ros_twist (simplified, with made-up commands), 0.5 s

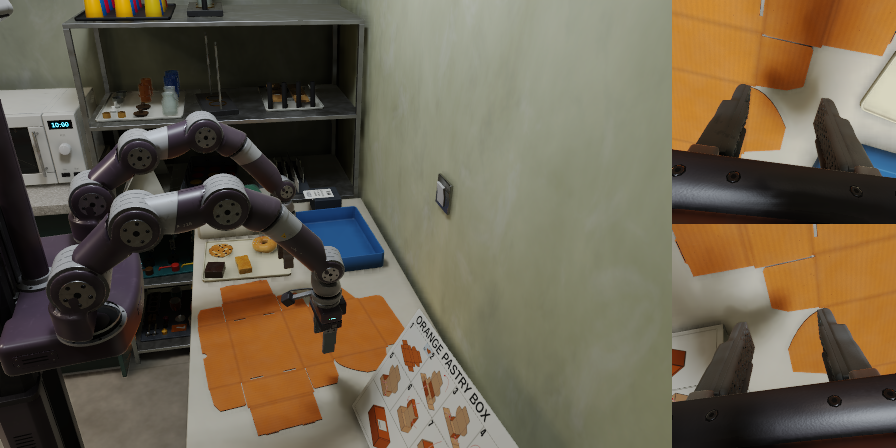R 547 -182 949, 0 10 -100, -1 100 10, 58. L 543 186 948, -1 -10 -100, -2 100 -10, 58. Base. Camera 246 -1126 1803, 29 83 -48, 95 -32 2

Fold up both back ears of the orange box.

right_twist: {linear: {x: 0.000, y: -0.001, z: -0.043}, angular: {x: 0.00, y: 0.00, z: 0.00}}
right_gripper: {position: 0.058}
left_twist: {linear: {x: -0.001, y: 0.001, z: -0.043}, angular: {x: 0.00, y: 0.00, z: 0.00}}
left_gripper: {position: 0.058}
cmd_vel: {linear: {x: 0.000, y: 0.000}, angular: {z: 0.000}}
